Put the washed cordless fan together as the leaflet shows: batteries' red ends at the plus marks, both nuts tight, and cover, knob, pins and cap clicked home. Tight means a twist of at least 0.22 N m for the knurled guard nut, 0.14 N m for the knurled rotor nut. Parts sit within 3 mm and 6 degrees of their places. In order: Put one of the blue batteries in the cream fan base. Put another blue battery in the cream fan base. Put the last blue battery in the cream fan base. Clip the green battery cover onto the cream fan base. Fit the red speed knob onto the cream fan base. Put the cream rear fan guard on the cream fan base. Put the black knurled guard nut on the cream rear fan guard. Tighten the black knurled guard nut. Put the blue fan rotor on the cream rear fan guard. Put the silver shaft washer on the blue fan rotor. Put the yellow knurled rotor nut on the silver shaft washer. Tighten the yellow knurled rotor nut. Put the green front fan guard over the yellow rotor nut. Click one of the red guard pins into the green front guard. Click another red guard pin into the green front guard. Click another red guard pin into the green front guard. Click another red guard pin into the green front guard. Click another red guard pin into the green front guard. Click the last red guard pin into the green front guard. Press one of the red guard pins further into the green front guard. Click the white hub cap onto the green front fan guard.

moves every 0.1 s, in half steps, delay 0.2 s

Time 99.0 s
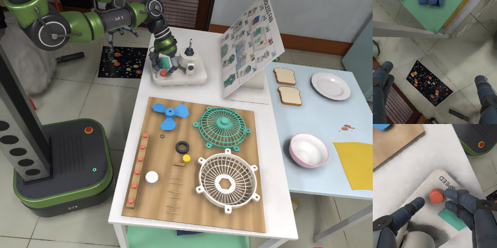C552 R505672457500600502414499551032t500475645i512523646m488524647e427602407 L450710546532592522424539448126t500575645i512426647m488426647e385604504

hold
hold
R499500497500498500500t500504500i500496500m500494499
R499502497t500505500i500495500
Rm500494499
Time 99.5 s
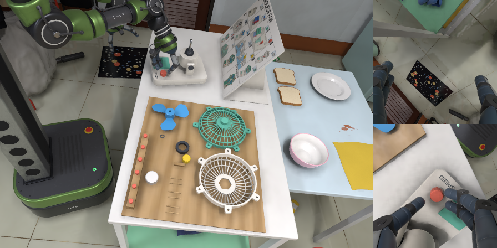C552 R505672457500600500414500551031t500475645i512523646m488523647e427602408 L450710546532592522424539448126t500575645i512426647m488426647e385604504

Rt500505500i500495500m500495500
Rt500505500i500495500m500496500
R499500497t500505500i500495500m500496500
Rt500505500i500495500m500495500
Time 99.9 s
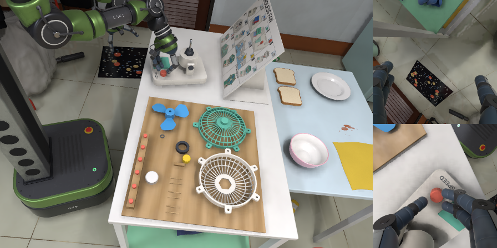C552 R505672457500600500414500551019t500481645i512518647m488516646e427602408 L450710546532592522424538448126t500575645i512426647m488426647e385604504

R499502497t500505500i500495500
R498502499t500505500i500495500m500495500
R500504500t500505500i500495500m500495500
R500506500t500505500i500495500m500495500
